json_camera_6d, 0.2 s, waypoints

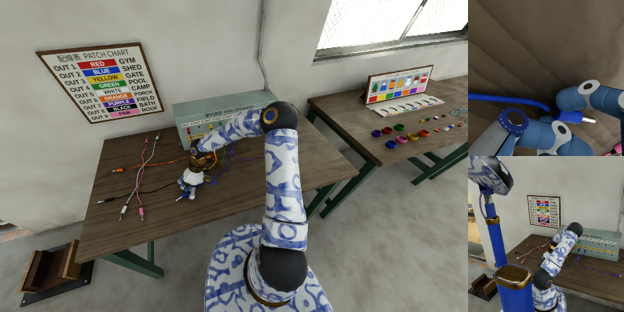R -199 168 790, -28 79 55, -70 22 -68, 27, tips 0 28 100, 16 9 133, -16 9 133. Base. Camera 705, 0 -66 -75
{"arm": {"position": [-0.199, 0.168, 0.790], "rotation": [0.655, 0.576, -0.489, -0.701, 0.221, -0.679], "gripper": 0.027, "thumb": [0.000, 0.028, 0.100], "index": [0.016, 0.009, 0.133], "middle": [-0.016, 0.009, 0.133]}, "base": [0.000, 0.000, 0.000]}

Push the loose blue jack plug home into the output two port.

{"arm": {"position": [-0.199, 0.168, 0.790], "rotation": [0.647, 0.582, -0.493, -0.707, 0.215, -0.674], "gripper": 0.000, "thumb": [0.000, 0.028, 0.102], "index": [-0.004, -0.002, 0.122], "middle": [0.003, -0.002, 0.123]}, "base": [0.000, 0.000, 0.000]}
